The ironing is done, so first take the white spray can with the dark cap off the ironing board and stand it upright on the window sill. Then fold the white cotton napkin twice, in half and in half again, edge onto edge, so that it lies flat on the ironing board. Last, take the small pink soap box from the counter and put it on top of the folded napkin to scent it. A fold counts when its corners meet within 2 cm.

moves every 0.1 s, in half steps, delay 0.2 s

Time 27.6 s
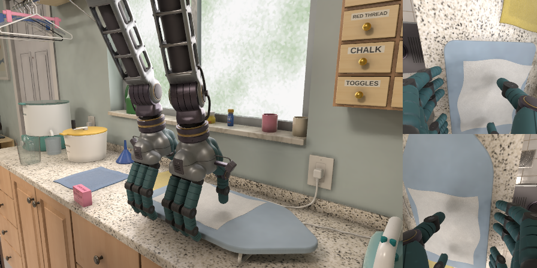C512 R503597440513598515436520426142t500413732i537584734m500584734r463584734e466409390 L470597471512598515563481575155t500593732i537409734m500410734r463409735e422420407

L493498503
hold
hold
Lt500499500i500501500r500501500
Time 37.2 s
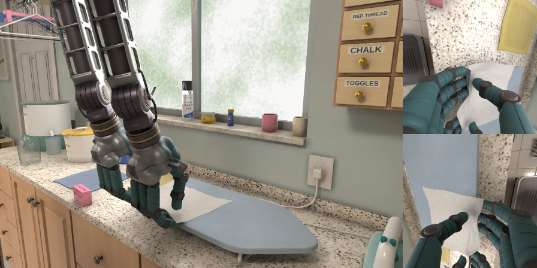C512 R478597446523593527439536429017t500482732i537540735m500527735r463532735e428408413 L443596478524593527561464571014t500522732i537480735m500480734r463481735e388408454

Rt500505500i500495500m500494500r500495500 Lt500496500i500506500m500504500r500505500
Rt500505500i500495500m500499500r500495500 Lt500496500i500505500m500505500r500505500
R500498500t500505500i500495500r500495500 Lt500496500i500506500r500505500
Rt500504500i500495500m500500499r500495500 Lt500496500i500506500m500505500r500505500
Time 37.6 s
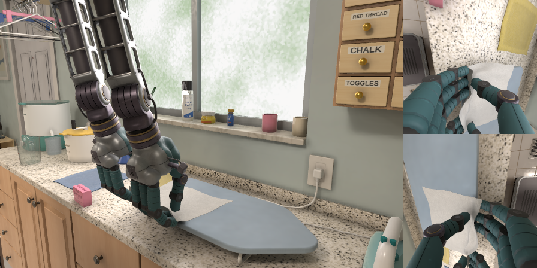C512 R478596446523593527439536429006t500488732i537534735m500522735r463526735e428408413 L443596478524593527561464571004t500517732i537486735m500484734r463487735e388408454

Ri500495500r500495500 Lt500495500i500506500m500505500r500506500
Ri500495500r500494500 Lt500495500m500506500
Ri500495500r500494500 Lt500498499i500501499m500502499r500501499
Ri500495500r500494500 Lt500494497i500503499m500505498r500502499
